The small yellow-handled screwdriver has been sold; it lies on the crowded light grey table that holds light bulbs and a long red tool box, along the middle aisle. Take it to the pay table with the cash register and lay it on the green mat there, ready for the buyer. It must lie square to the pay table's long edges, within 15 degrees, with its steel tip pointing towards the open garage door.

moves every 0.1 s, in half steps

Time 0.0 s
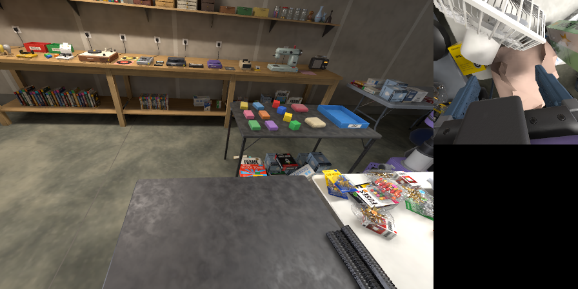C536 R999619436500600501400500493094e999508469

R497496501500500500471
R496482503
R498460504
R488434505
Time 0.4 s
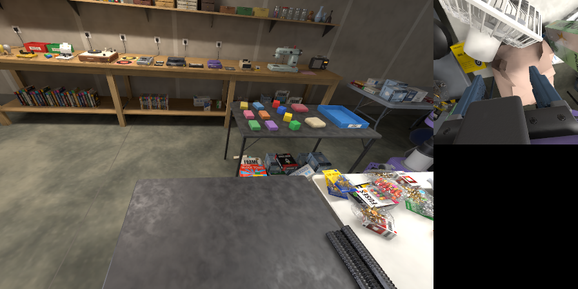C536 R999614437500600501400500493071e999506470

R474412507504500500500
R443414509509500500500
R407440514515498501500
R383462515517498502500
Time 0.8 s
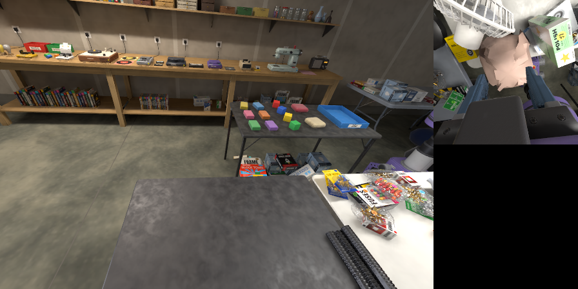C536 R999599438500600508400500493065e999494473

R372476516519498503500
R371486518521498502500
R371488518521498502500
R373488517520498504500
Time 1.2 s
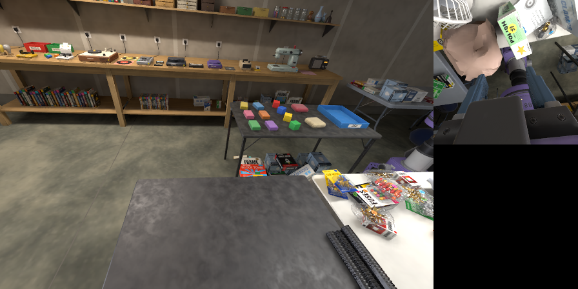C536 R999595442499598522400501491065e999492470

R372488520520498504500
R382488517519498503500
R392488515516498504500
R412490512512500502500
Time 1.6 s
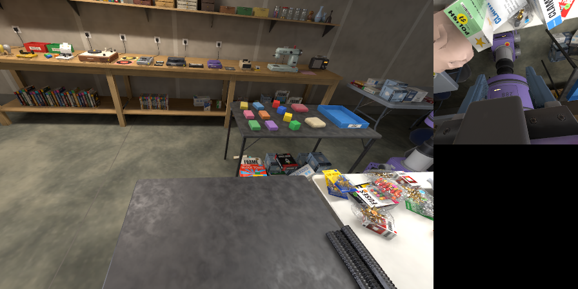C536 R992593445497594534400501490065e993493468

R430492513511500501500
R456494506507498504500
hold
R498496504
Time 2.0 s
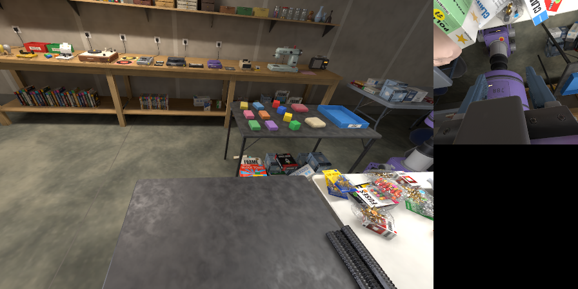C536 R985593446496592538401500490065e987495466

R500496504500500500500
hold
R500502500
R500514500e497520496
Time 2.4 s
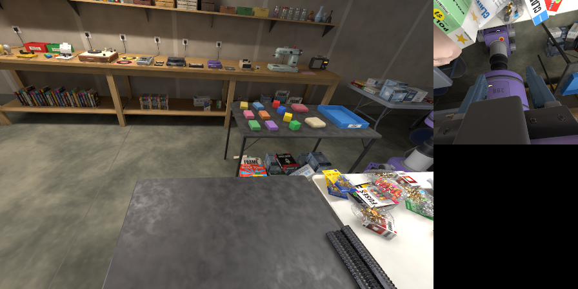C536 R985593446496592538401500490065e987495466

R501522503e498528499
R500518504e498524499
R499504502
hold
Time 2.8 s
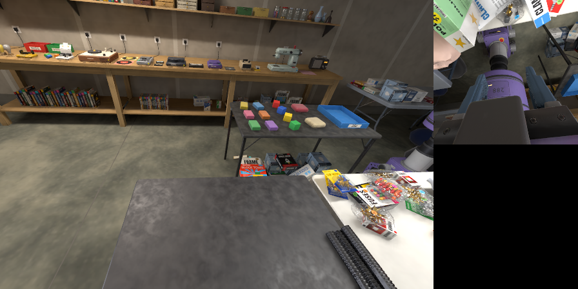C536 R985597446496592538401500490065e987499466

hold
hold
hold
B502498500
B506493500
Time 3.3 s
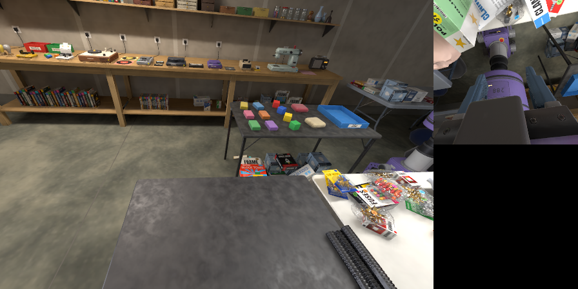C536 R985596445496592538401500490065e987499466

B512485500
B518478501
B524472501
B529466501
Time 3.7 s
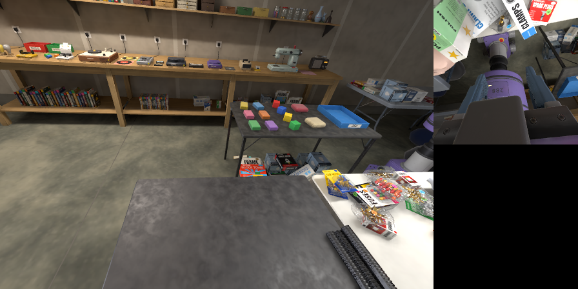C536 R975597436496592538401500489065e978499458

B533462501
B537458501
R499498502 B540454501
B542451502
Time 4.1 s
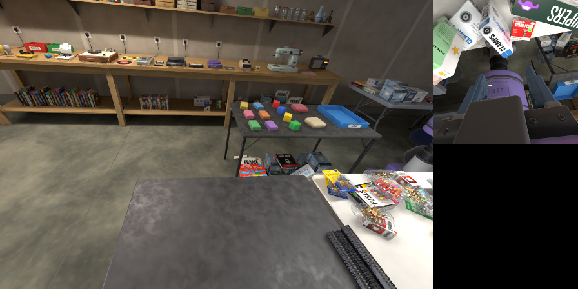C536 R957597418496592538401500489065e961499441

B544448502
B545447501
B545448501
B544449501
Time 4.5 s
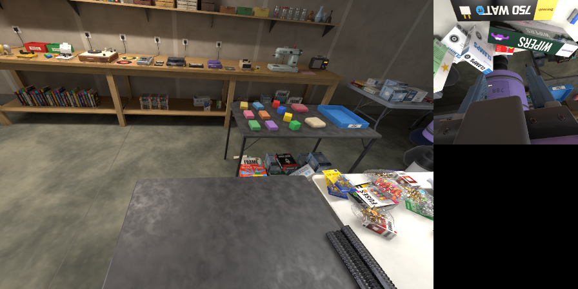C536 R936597397496592538401500489065e940499420

B543450502
B541453502
B537457501
B534460501
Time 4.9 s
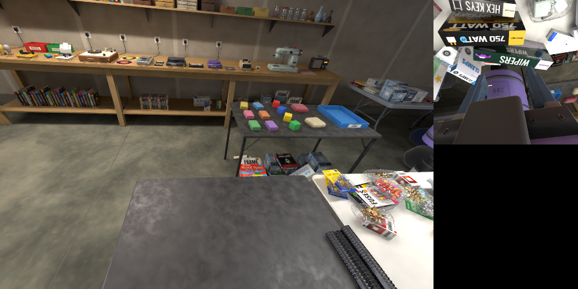C536 R918597377496592538401500488065e922499400

B530465501
B525471501
B520477500
B514483500
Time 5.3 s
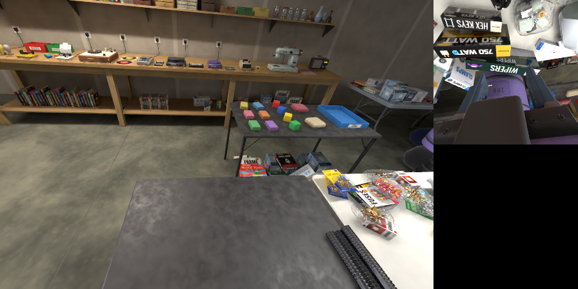C536 R907597366496592538401500488065e910499388

B508490500
hold
hold
R524508490494500499500
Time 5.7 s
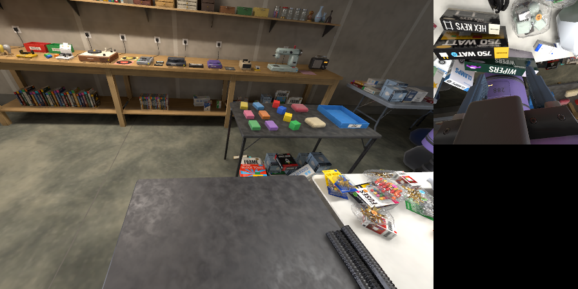C536 R906597365496593537401500488065e908499386

R543520471488500498500
R563532454482500500500
R579544440476502499500
R594550434472502497500
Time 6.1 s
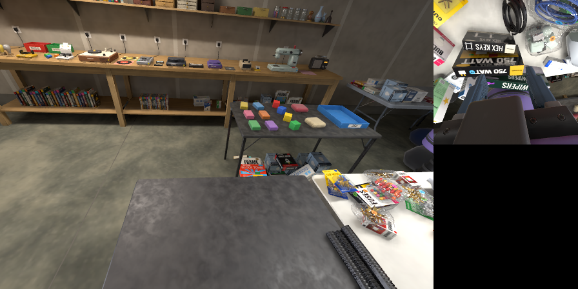C536 R921605353497597524401499489065e917502382

R602552427469500495500
R602550427469500495500
R600552426469502495500
R594558425469502495500
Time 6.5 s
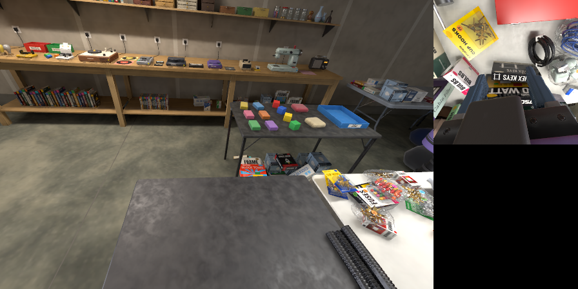C536 R943618337499600503401499489065e932511377

R588564424469500495500
R575570422471500496500
R562582422472500497500
R543590423475500496500
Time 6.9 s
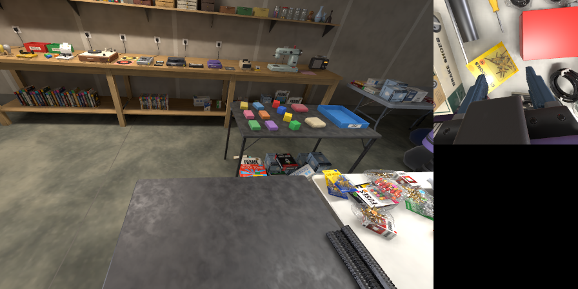C536 R959635320501599485401499489065e946526371

R525592427480500496500
R509582441484500496500
R503566452486500497500
R500548466489500499500
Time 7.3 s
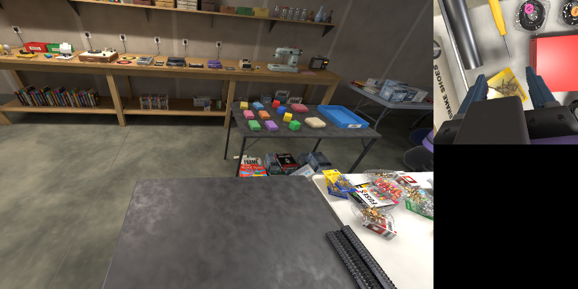C536 R962652307502597476401499490065e949545364

R500532479492500498500
R498516490
hold
hold
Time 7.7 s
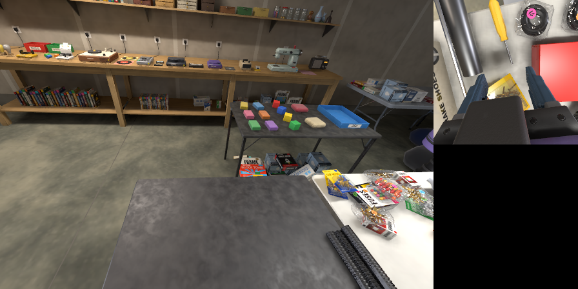C536 R962655305503596473401500490065e950550362

R497496501
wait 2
R497496501
R495494502
hold
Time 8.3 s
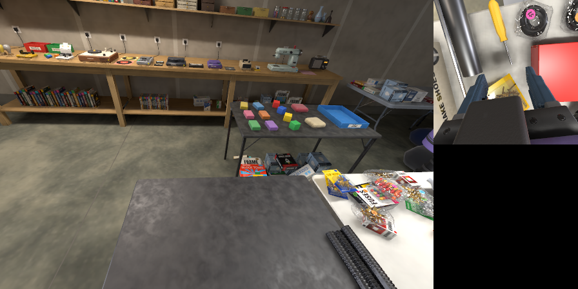C536 R961655305503596473401500490065e949550362

hold
hold
R500510487496498500479
R503522470489496499500
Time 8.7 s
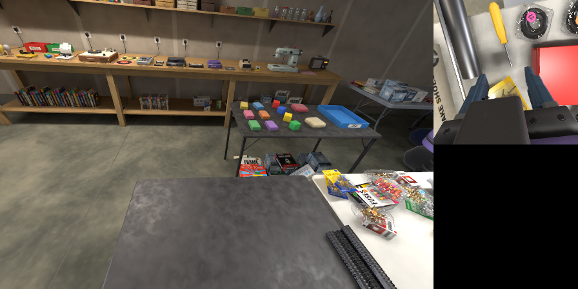C536 R962657303503596471401500489057e949551362

R505536453483494498500
R506546442480490496500
R504556437478490495500
R504552432477492497500
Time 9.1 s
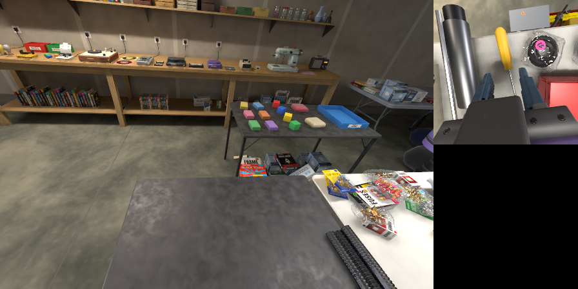C536 R963668289507591458402500482044e948566359

R505558448481492497500
R506556458486494497500
R503552472
R500546487
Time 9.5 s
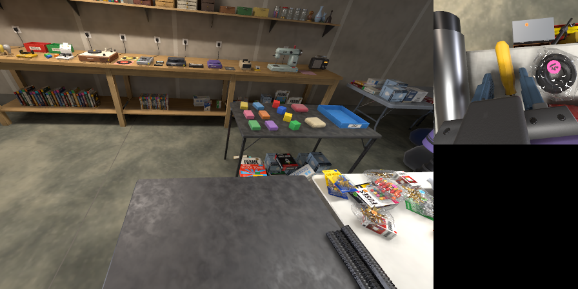C536 R965680280510587452402500479044e947586357

R499530493496500498500
R498516495
R498508499
hold
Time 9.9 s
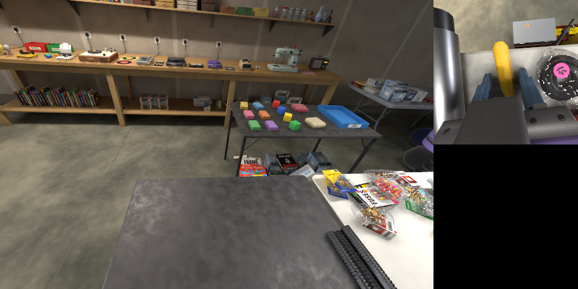C536 R965684279510587451402500479044e947594358

hold
hold
R499496502500500500460
R499496502500500500460
